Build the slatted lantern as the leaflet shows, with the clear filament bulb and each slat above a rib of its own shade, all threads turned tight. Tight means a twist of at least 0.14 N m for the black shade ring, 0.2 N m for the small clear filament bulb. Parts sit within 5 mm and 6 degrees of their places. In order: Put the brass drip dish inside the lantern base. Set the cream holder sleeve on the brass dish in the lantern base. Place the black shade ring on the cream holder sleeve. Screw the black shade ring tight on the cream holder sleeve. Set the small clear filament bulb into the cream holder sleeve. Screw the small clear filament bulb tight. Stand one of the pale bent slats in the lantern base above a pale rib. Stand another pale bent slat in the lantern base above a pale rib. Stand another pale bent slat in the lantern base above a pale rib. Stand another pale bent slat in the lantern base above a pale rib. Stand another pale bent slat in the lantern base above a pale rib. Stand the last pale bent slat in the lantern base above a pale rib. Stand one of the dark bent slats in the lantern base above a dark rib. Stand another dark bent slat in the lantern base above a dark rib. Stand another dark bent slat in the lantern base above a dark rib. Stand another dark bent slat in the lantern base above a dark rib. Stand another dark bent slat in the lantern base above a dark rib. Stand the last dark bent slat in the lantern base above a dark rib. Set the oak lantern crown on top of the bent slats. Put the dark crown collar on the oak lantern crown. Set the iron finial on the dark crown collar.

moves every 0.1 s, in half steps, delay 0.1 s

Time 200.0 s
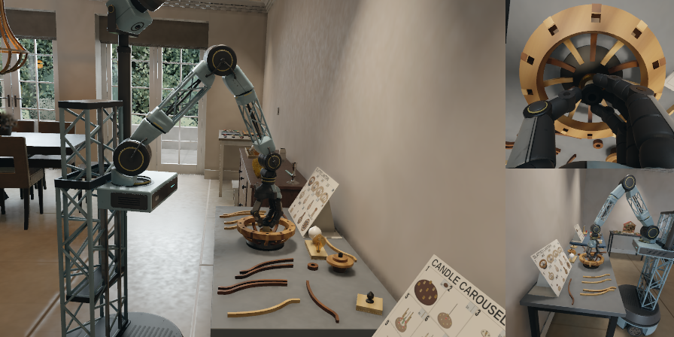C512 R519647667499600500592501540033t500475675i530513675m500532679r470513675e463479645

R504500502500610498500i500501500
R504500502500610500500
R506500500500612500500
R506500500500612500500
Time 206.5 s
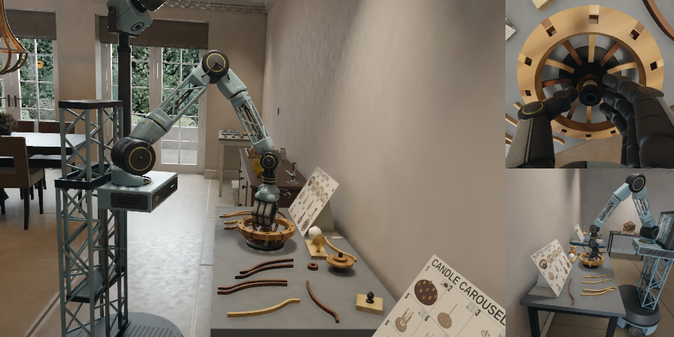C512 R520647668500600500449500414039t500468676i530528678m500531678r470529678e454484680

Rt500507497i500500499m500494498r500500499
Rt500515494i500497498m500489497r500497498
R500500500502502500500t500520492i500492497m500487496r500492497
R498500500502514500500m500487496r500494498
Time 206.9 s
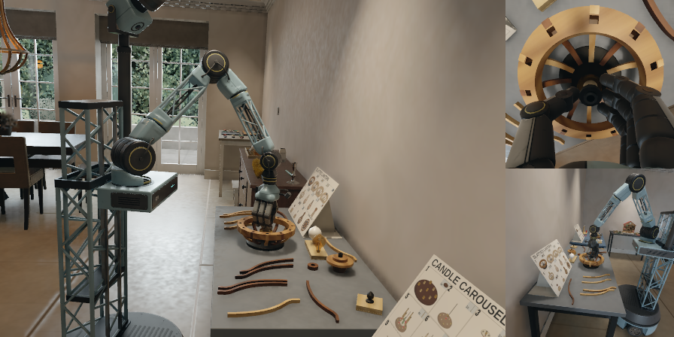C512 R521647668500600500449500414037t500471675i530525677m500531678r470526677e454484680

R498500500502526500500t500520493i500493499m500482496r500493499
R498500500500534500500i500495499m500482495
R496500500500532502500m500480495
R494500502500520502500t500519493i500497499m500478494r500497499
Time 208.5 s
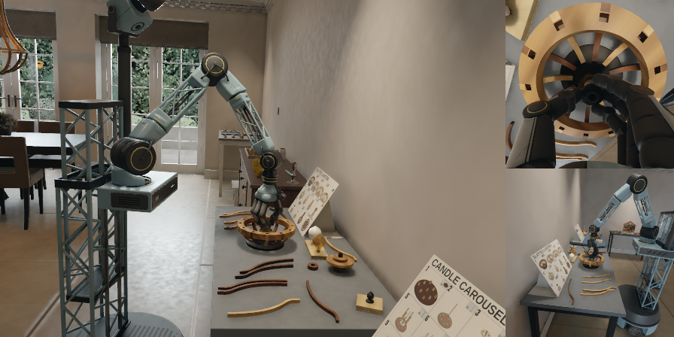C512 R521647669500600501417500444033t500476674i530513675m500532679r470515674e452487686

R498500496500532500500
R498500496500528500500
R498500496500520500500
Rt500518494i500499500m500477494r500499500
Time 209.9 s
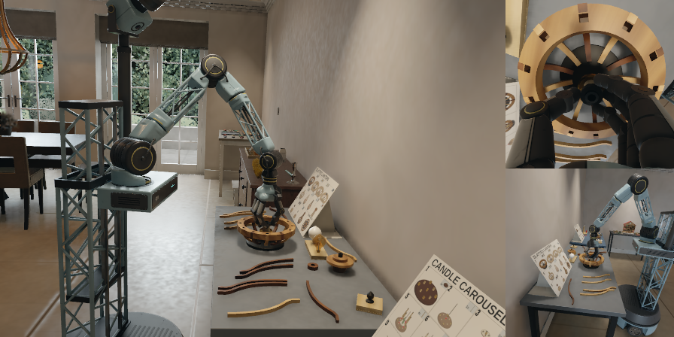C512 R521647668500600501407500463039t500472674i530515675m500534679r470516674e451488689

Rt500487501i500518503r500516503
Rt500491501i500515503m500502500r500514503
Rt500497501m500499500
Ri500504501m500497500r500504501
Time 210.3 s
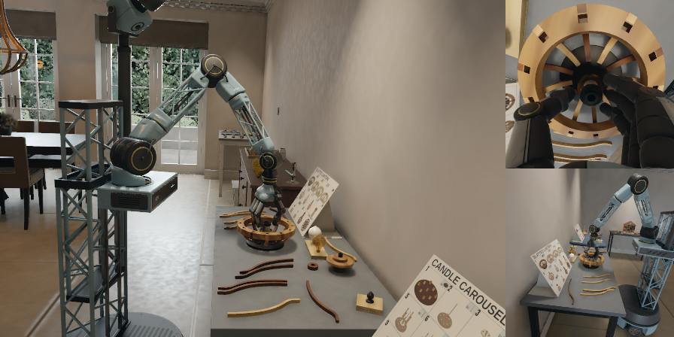C512 R521647668500600501407500463056t500462675i530532677m500540678r470531677e451488689

hold
Rm500497499r500501500
Ri500501500m500498500r500501500
hold
Rm500499500
R500492500t500497500i500504500m500503500r500504500
R500480500t500493500i500507500m500506500r500507500
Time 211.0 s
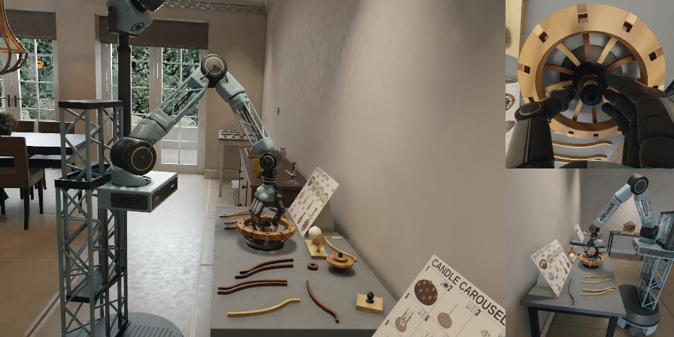C512 R521647668500600501407500463051t500462676i530536678m500536678r470536678e451488689

R504464498t500490500i500510500m500510500r500510500
R512450494500496500500
R532442485500492500500
R555442472500486500500
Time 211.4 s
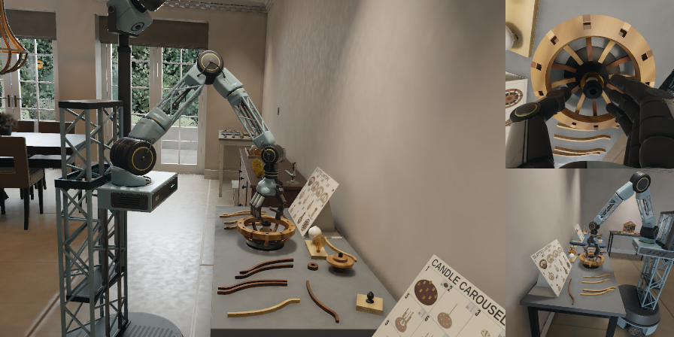C512 R522638667500600501408500462069t500453676i530545678m500545678r470545678e447485687

R581448462500480500500
R597456453500474500500
R606468447500472500500e559528468
R608480445502472500500e569538466
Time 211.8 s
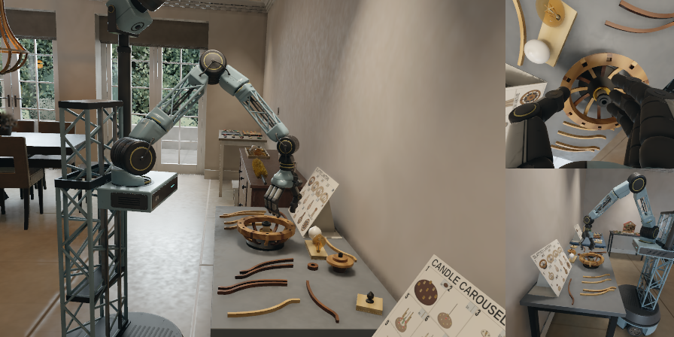C512 R540628659500600501415500448071t500452676i530546678m500546678r470546678e452484682

R610498447500472500500e577546464
R608512447500472498500e581552460
R602530449500474498500
R589546455502476498500
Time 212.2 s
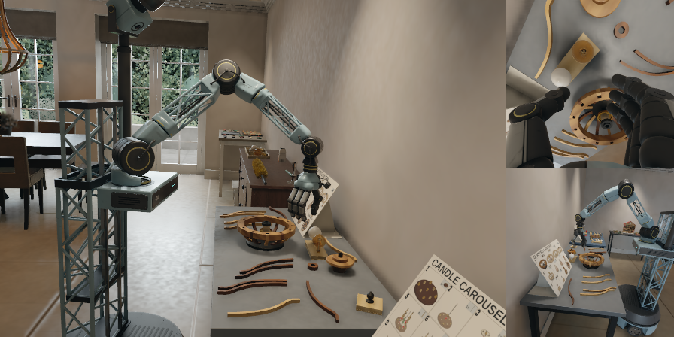C512 R563628648499600501427500431071t500452676i530546678m500546678r470546678e468494675

R567550466502482498500
R539544481500488498500
R518530493500494498500
R506518498
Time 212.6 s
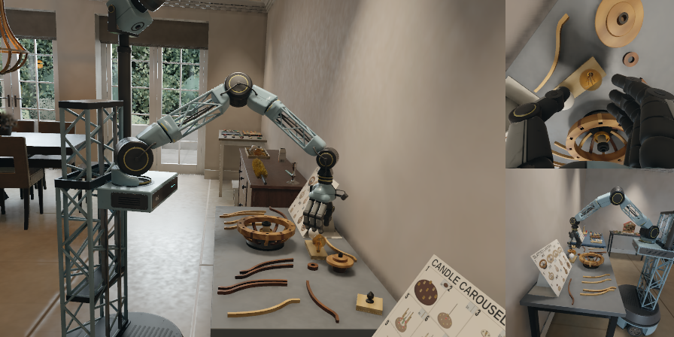C512 R575637641499600501436500423071t500452676i530546678m500546678r470546678e481506668

R502510498
R500506500500500498500
hold
hold
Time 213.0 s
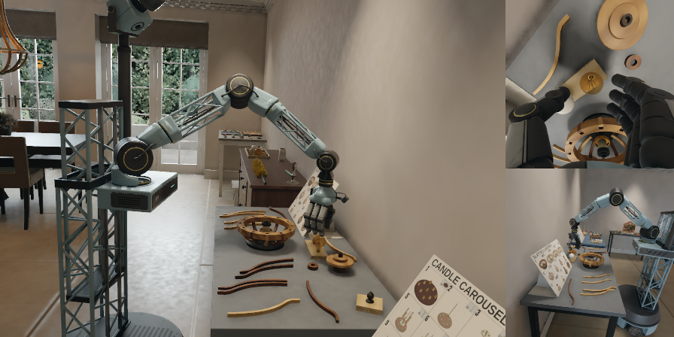C512 R575639641499600501437500423071t500452676i530546678m500546678r470546678e482508667

hold
R500510500
R500522500
R500536500
R498540500
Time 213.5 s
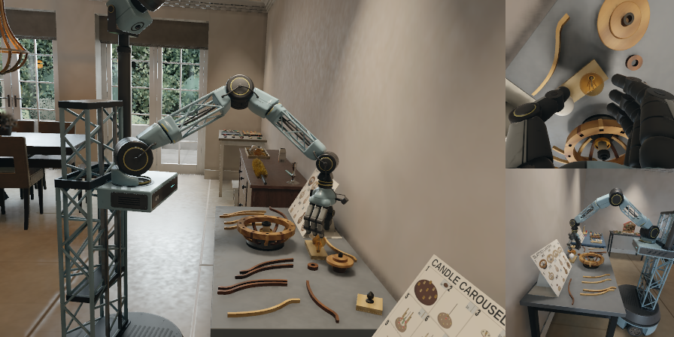C512 R576641641500600501437500423071t500452676i530546678m500546678r470546678e483509667

R498542500
R500538500
R500528500
R500520498
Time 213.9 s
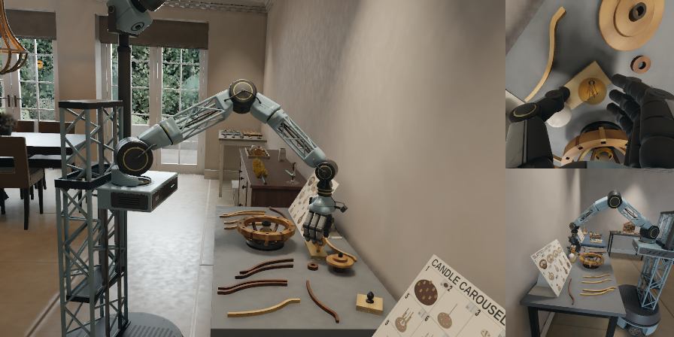C512 R576650641499600501437500423071t500452676i530546678m500546678r470546678e486513667

hold
R500502500
hold
hold
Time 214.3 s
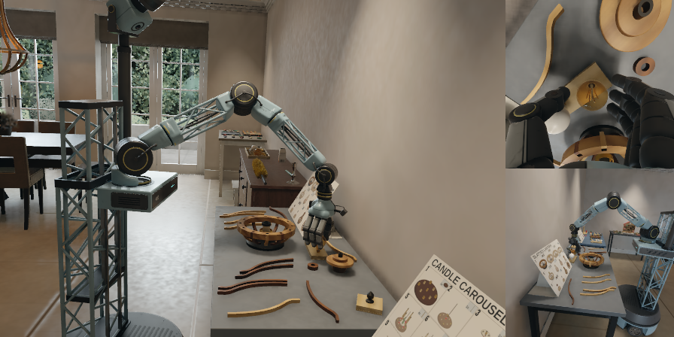C512 R576653641499600501437500423071t500452676i530546678m500546678r470546678e487515667

Rt500502500i500498500m500498500r500498500
Rt500505500i500495500m500495500r500495500
Rt500509500i500491500m500491500r500492500
Rt500511500i500489500m500489500r500489500
Rt500512500i500489500m500488500r500489500
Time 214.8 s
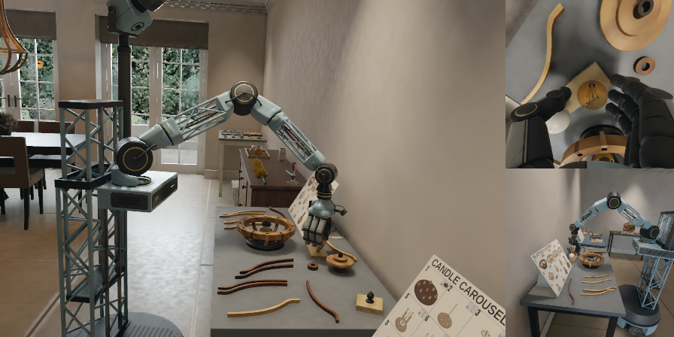C512 R575652641500600501437500423063t500456676i530542678m500542678r470542678e487515667

Rt500504499i500498499m500498499r500498500
Rt500508498i500497499m500496499r500498499
Rt500513496i500496499m500492498r500496499
Rt500514496i500494499m500490498
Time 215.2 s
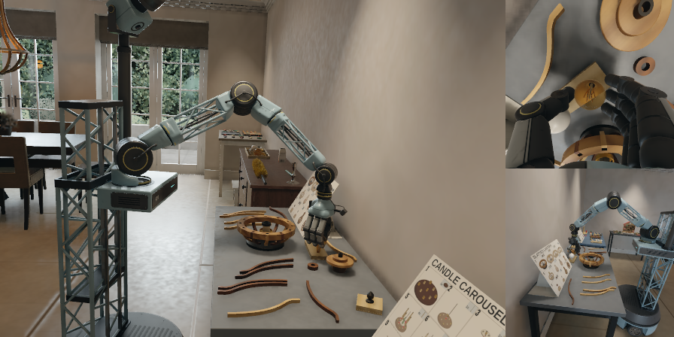C512 R576652641500600501437500423052t500462676i530534678m500538678r470534678e487515667

Rt500514497i500493499m500487498r500494499
Rm500485497r500495499
Rm500484497
Rt500513497i500497499m500482496r500496499
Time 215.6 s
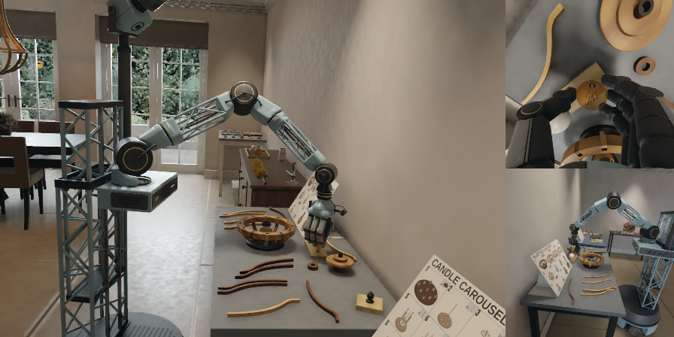C512 R576652641500600501437501423050t500466675i530527677m500539679r470528677e487515667

R500498500r500497500
R500488500
R500476500
R498464498500496500500
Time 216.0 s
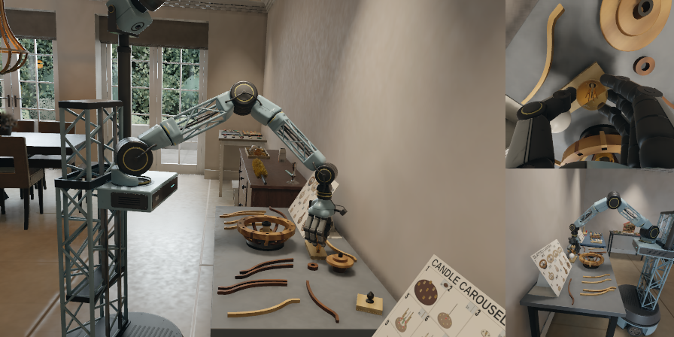C512 R576652641500600501437500423049t500466675i530526676m500539678r470527677e487514667

R496462498500490500500
R494464502500474500500t500512497i500500501
R490466506500454500500m500482497
R484466508502438500500r500499500
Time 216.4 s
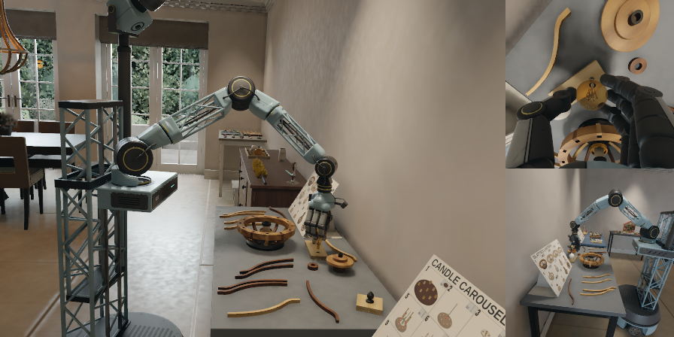C512 R575644641500600501444501417050t500466675i530526676m500539678r470527677e484509666

R480466509502430500500i500499500m500483497
R476468511502426500500t500511498m500484497e477460479
R476470513500424500500e477462479
R476472513500424500500t500510498e477462475
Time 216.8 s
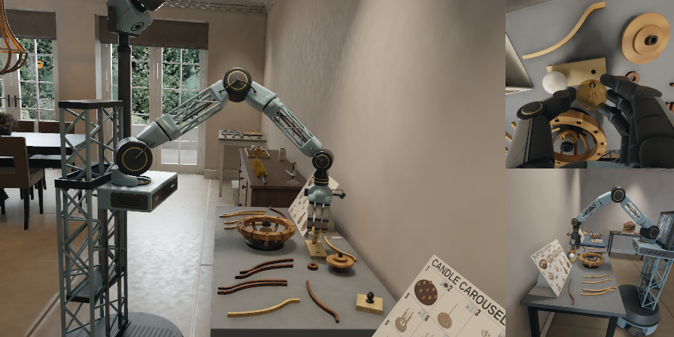C512 R571637643500600502490502401050t500466675i530526677m500539679r470527677e479501661

R476472511502424500500i500501500m500486498e479464471
R476476511502426502500t500509498r500500499e481468471
R476476513502426502500
R476478513500424500500t500508498m500485497r500501500
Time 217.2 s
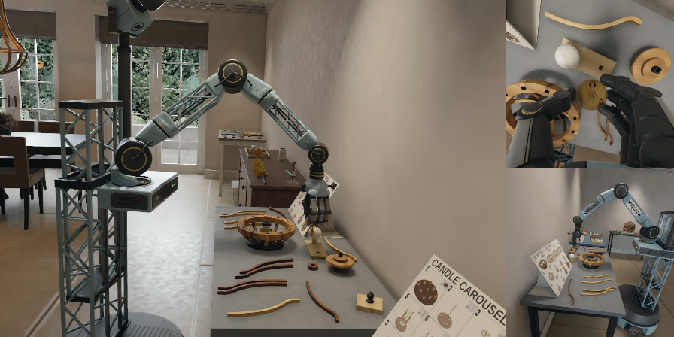C512 R566632645499600502544502410050t500466676i530527677m500539679r470527677e475493656

R474480511500424500500m500484497
R476480513502424500500
R476482511502424502500
R476482511500424502500t500509498r500499500
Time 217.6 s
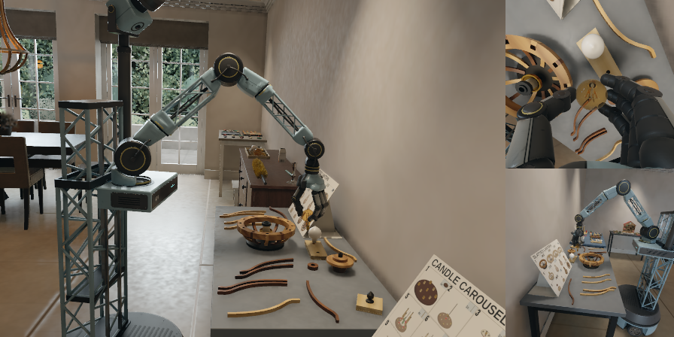C512 R561628648499600501581502441050t500466676i530527677m500539679r470528677e471487649

R474484513500426502500
R474484513500426502500
R474486511500424500500
R474486513500424500500
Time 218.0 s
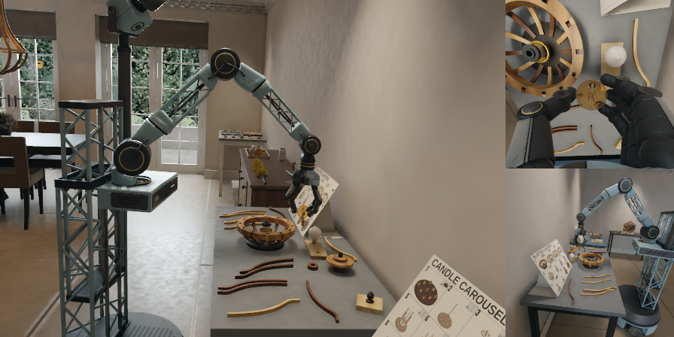C512 R555624650497600500600503499050t500466676i530527677m500539679r470528677e468483644

R474488515500424502500
R476488513500426502500
R474488513500426502500
R472488511500424500500
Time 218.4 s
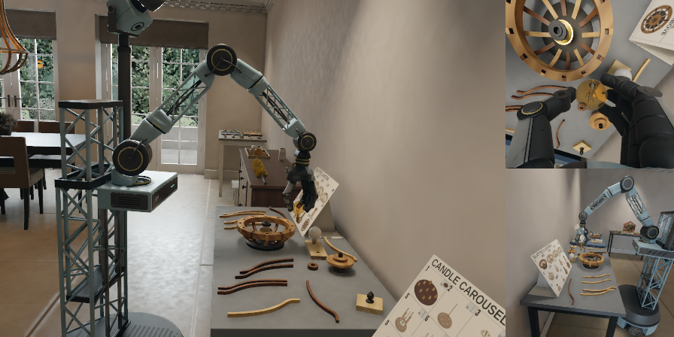C512 R550622653497600499585503552050t500466676i530527677m500539679r470528677e464479639

R472492513500424500500
R474492513500424500500
R474492513500426502500
R472494513500426502500
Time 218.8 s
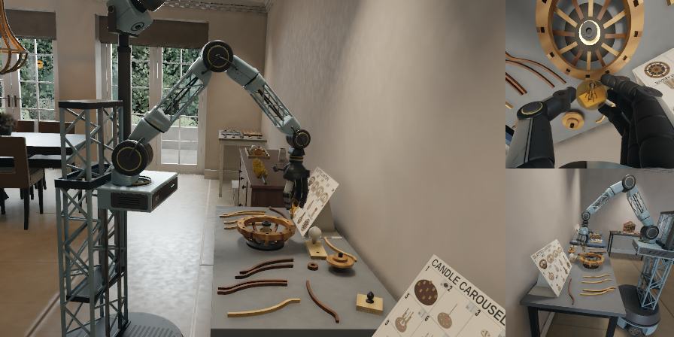C512 R545620656499600497544503590050t500466676i530527677m500539679r470528677e461476634

R472494513500424500500
R472494513500424500500e482486487
R472496513500424500500e484488486
R472500513500426500500e485490480
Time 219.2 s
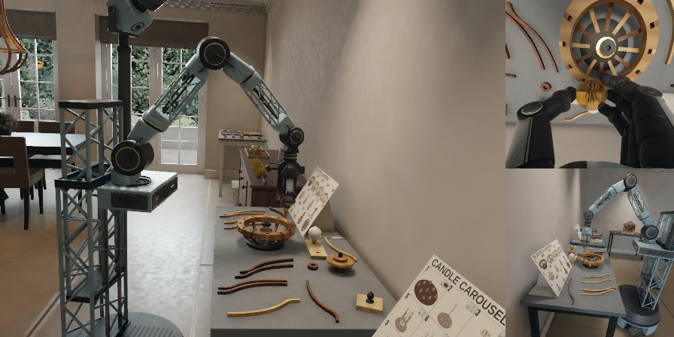C512 R539618658500600496490504599050t500466676i530527677m500539679r470528677e458473630

R470500513500426500500e487490476
R470500513500424498500e487492476
R470502515500424498500
R470504513500424500500
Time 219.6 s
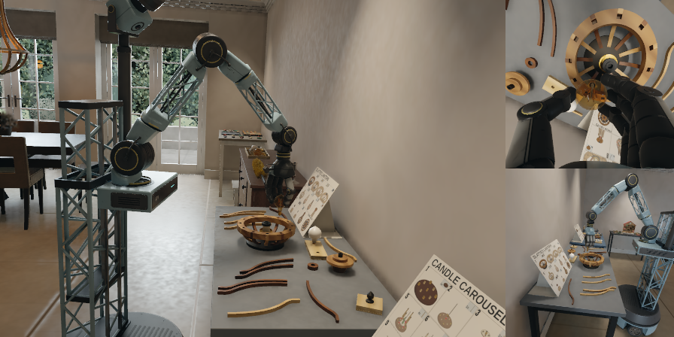C512 R533618661503600497440504580050t500466676i530527677m500539679r470527677e455471626

R470506513500424500500
R470510515500426500500
R470512515500426498500
R470518513500426498500
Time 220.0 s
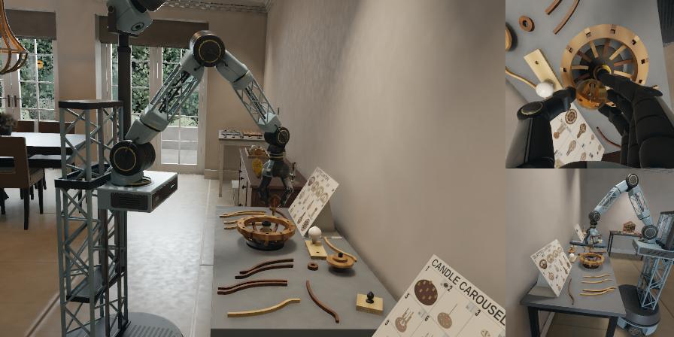C512 R527620664504600498407505536050t500466676i530527677m500539679r470527677e454471620

R474520511502428500500
R480520509502442500500
R488516504500458500500
R492514504500474500500
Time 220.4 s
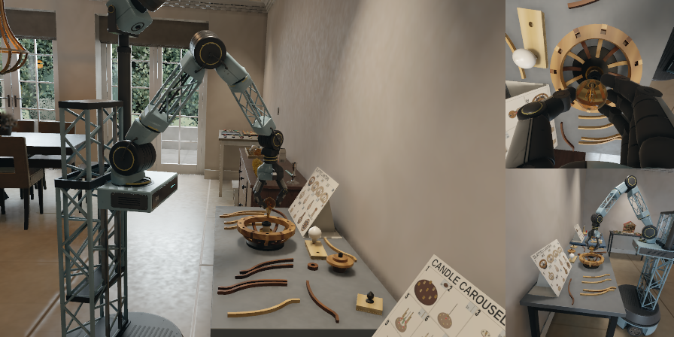C512 R522624666505600501401505486050t500466676i530527677m500539679r470527677e455472615

R498512502500488500500
R500508500500496500500
R498504500
hold
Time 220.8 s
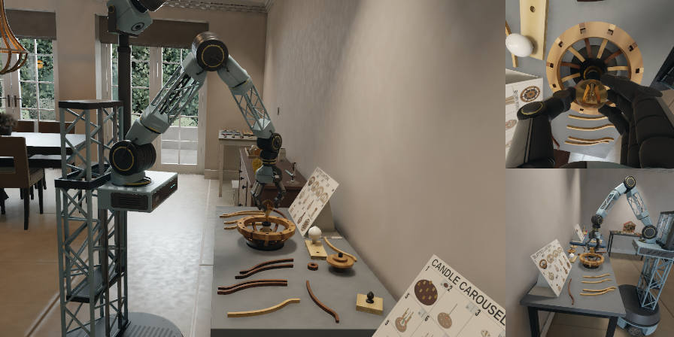C512 R521627667505600501404505474050t500466676i530527677m500539679r470527677e457474613

hold
hold
R500504500500500498500
R498508500
R498508500500500498500
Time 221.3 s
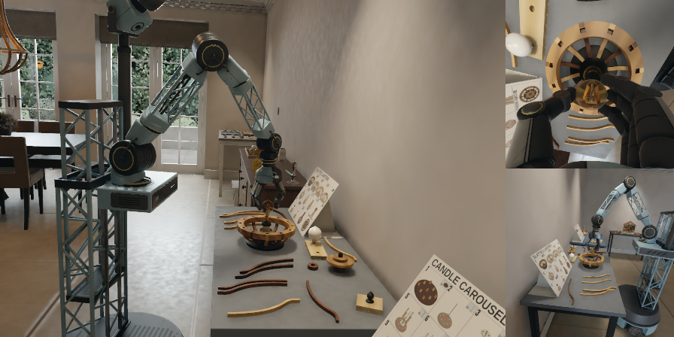C512 R521627667506600501404506474050t500466676i530527677m500539679r470527677e457474614

R500508500
R500508500
R500508500
hold
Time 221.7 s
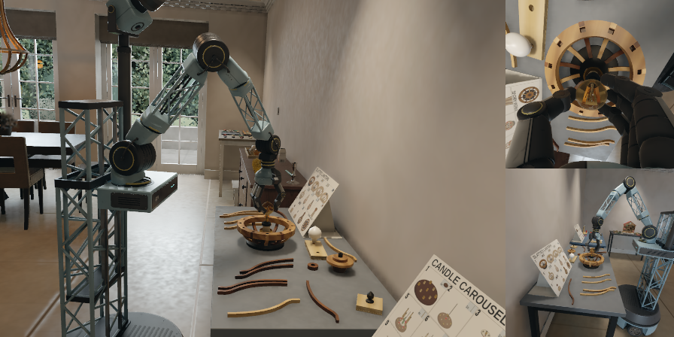C512 R521629667506600501404507474050t500466676i530527677m500539679r470527677e458474614

hold
hold
R500506498
R500512498
R498510500
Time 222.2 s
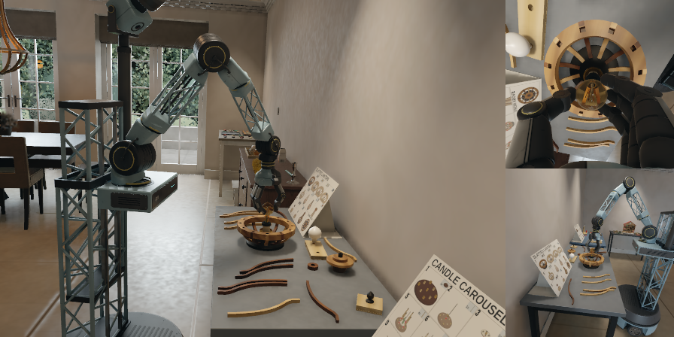C512 R521630667506600501404507474050t500466676i530527677m500539679r470527677e459475615

hold
R500500500
hold
R500500500500504500500
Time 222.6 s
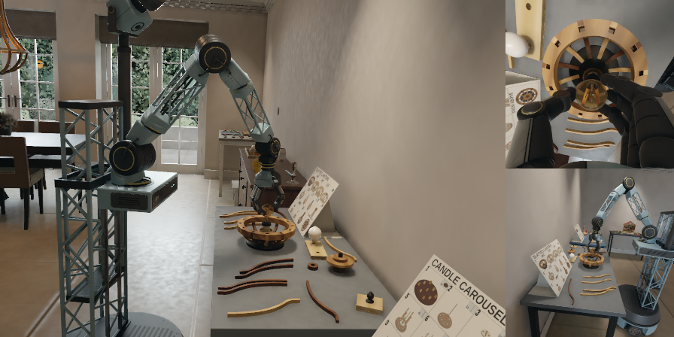C512 R521631667506600501404507474050t500466676i530527677m500539679r470527677e459475615

R500500500500530500500
R500500500500560500500
R500500500500582500500
R500500498500594500500
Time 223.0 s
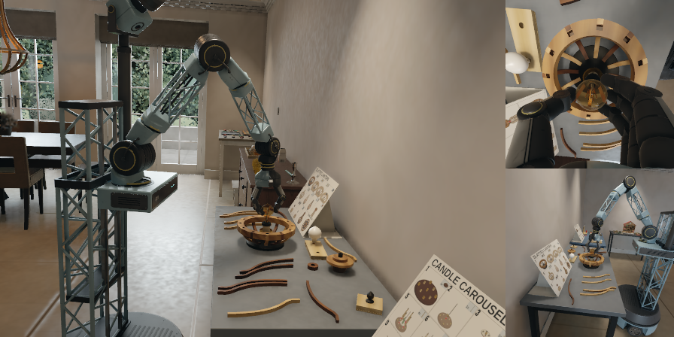C512 R520631667507600500400507502050t500466676i530527677m500539679r470527677e458474619

R500500498498600500500
R500500500498600500500
R500500500500602500500
R500500500500604500500
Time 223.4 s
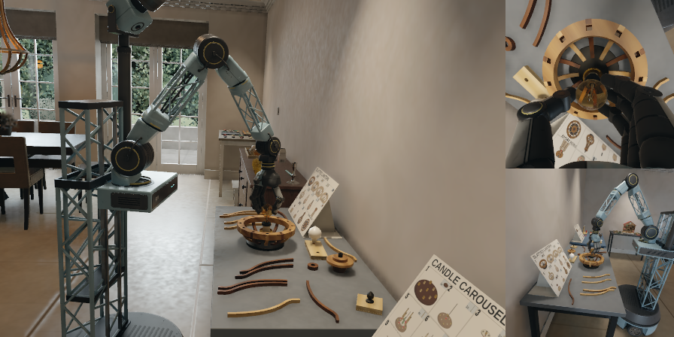C512 R520631666505600495427507568050t500466676i530527677m500539679r470527677e456472630

R500500500500604500500
R500500500500604500500
R500500500500606500500t500508499m500485496
R500500500500608500500
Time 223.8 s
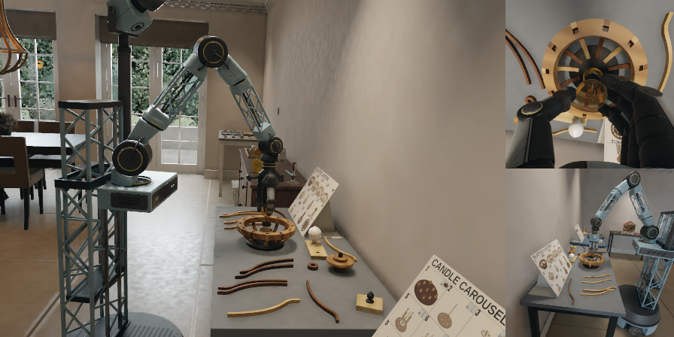C512 R520631666500600493494507600050t500466676i530527677m500539679r470527677e455472639

R500500500500608500500
R500500500500610500500e495504538
R500500500500610500500m500487497
R500500500502610500500t500508498
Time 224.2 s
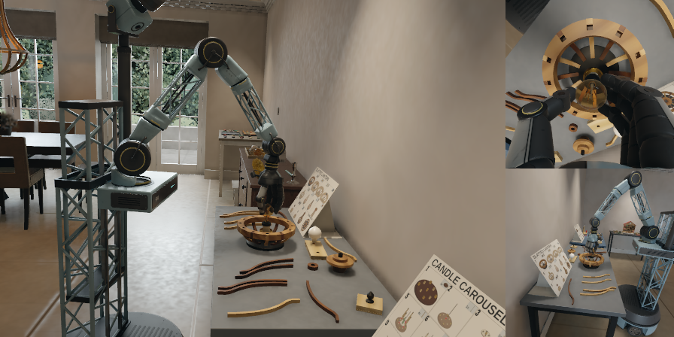C512 R519631667495600494567508574050t500465676i530527677m500538679r470527677e454472647

R500500500502610500500r500501500
R500500502500610500500
R500500502500610498500
R500500500500610498500
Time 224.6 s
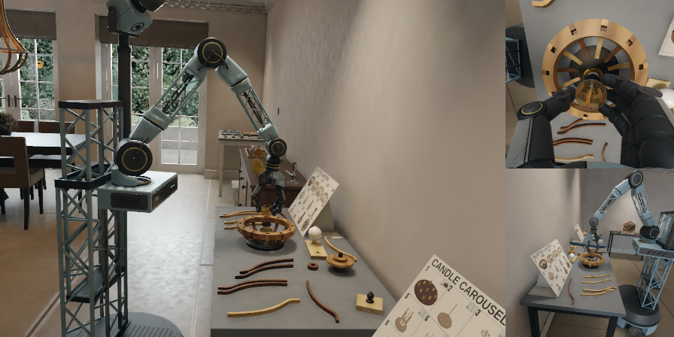C512 R519631667492600500600508503050t500465676i530527677m500538679r470528677e453473653

R500500502500610500500
R502502502500610500500t500509498m500486497r500499500
R500500502500608498500
R500500502500608498500
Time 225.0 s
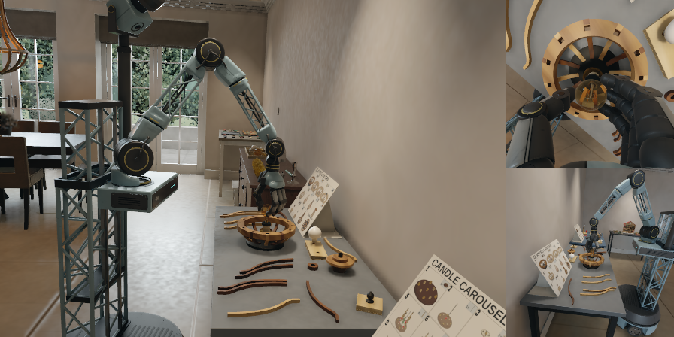C512 R519631668494600505578508437050t500465676i530527677m500538679r470528677e451473659

R502500502500608500500e481504547
R502500500498606500500
R502500502498604500500
R502500500498602500500
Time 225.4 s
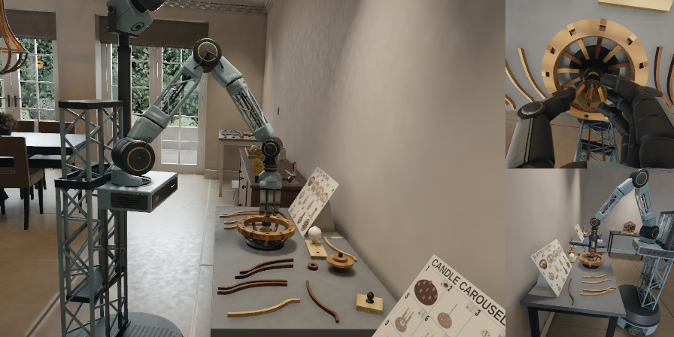C512 R520632668499600508501508400050t500465676i530527677m500538679r470528677e447474668

R502500500498600500500
R502500500498598498500
R500500500498596498500m500487497
R500500498500594500500
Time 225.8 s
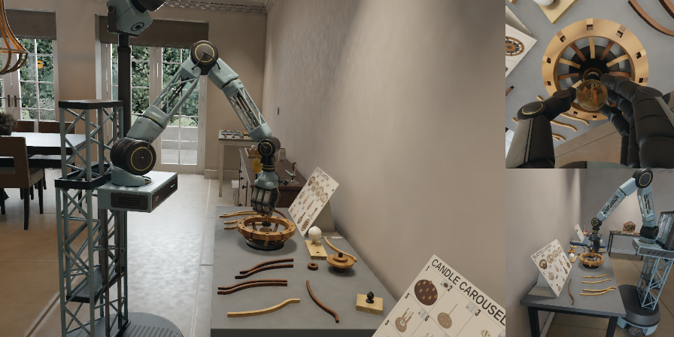C512 R520632668505600506434508425050t500466676i530527677m500539679r470528677e443476677

R500502498500594500500t500507499m500485497
R500502498498596500500
R500500500498594502500
R500502500500582502500
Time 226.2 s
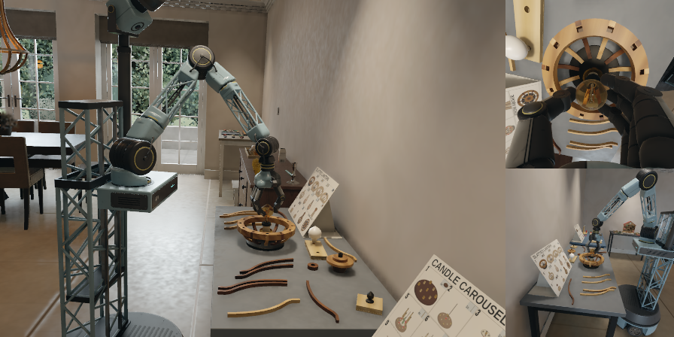C512 R520632668507600502401507485050t500465676i530527677m500539679r470528677e438480689

R500502498500562500500m500488497
R500500500500538500500
Ri500501500
R500500500500504502500t500506498m500486497r500501500
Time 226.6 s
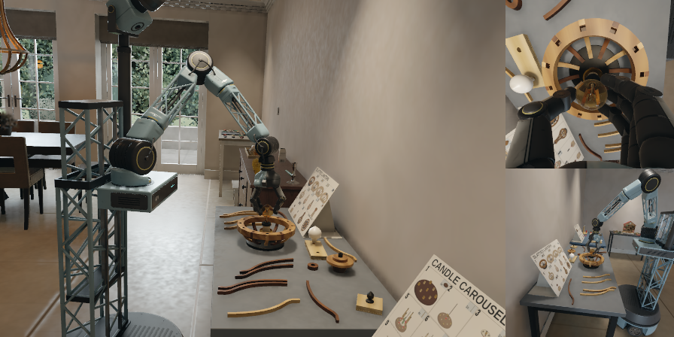C512 R520632668507600499403507524050t500466676i530527677m500539679r470528677e436485698

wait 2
R500500500t500503500m500493499r500499500
Rt500500501m500501500r500499500
Rr500501500
Rt500499500i500501500m500501500
Ri500502500m500501500r500502500
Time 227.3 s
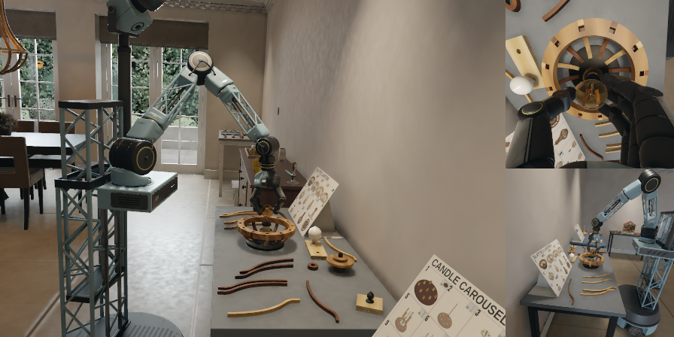C512 R520632668507600499403506525052t500464676i530528677m500540679r470528677e436485699

Rt500499500i500502500m500501500r500502500
Rt500495500i500506500m500505500r500505500
Rt500490499i500512500m500507499r500511500
Rt500488500i500514501m500510500r500514501
Ri500512501r500512501
